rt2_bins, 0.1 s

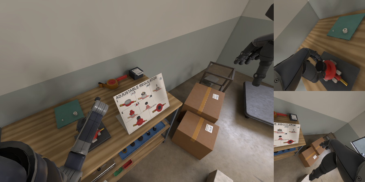R 481 -257 576, 0 0 -100, 100 0 0, 96, tips 15 -12 123, 21 106 124, 4 106 125, -13 107 122, -28 104 102. L 387 382 116, -1 0 -100, 35 -94 0, 34, tips 15 -22 124, 24 -70 125, 6 -72 125, -10 -40 64, -21 -39 57. Base. Head 12 44. Camera 114 17 779, 70 15 -70, 21 -98 0

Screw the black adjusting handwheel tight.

0 128 128 128 128 128 128 0 128 128 128 128 128 128 128 128 128 128 128 128 128 128 128 128 128 127 127 128 102 204 128 128 128 127 129 128 128 129 128 128 128 127 128 128 128 128 128 128 128 128
